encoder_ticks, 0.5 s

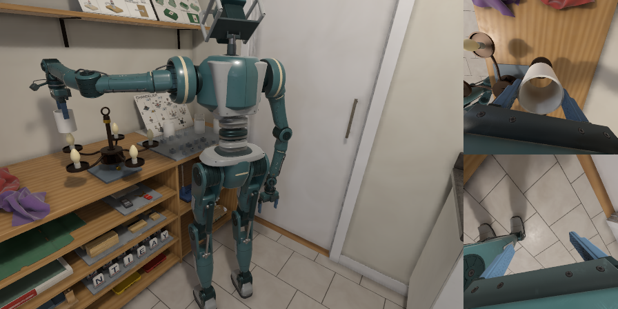R joints 2 26 -85 33 -154 9 59, 83 -329 482, 0 0 -100, 0 -100 0, 110. L joints 71 77 -58 55 -100 98 -98, 402 661 1088, 0 -2 -100, 97 26 0, 75. Torso joints 502. Base. Camera -949 511 1421, 80 -44 -41, -46 -89 5
2066,2343,1086,2427,293,2146,2723,110,2854,2919,1385,2672,907,3167,929,75,502,0,0,2048

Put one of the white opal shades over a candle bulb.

2066,2342,1084,2424,295,2144,2723,110,2737,2912,1360,2660,964,3036,939,66,502,0,0,2048
